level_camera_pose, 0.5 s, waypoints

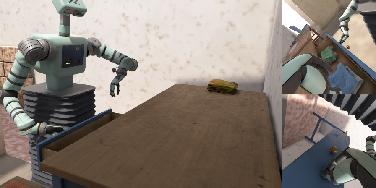R -360 502 1061, 87 27 -40, 42 0 91, 0, tips 11 38 103, 18 37 104, 4 38 102. L -145 331 1286, 0 100 0, 40 0 92, 39, tips 13 -14 105, 18 -65 106, 4 -65 105. Base. Camera 1214, 0 25 97, 100 -1 0
R410625515587527460542500591000t500500500i500500500m500500500 L464583572500600500540500592039t500500500i500500500m500500500 B500500500

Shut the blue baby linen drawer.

R439625501587527460542500591000t507533477i497480486m500490496 L464583571500600500540500592038t500501500
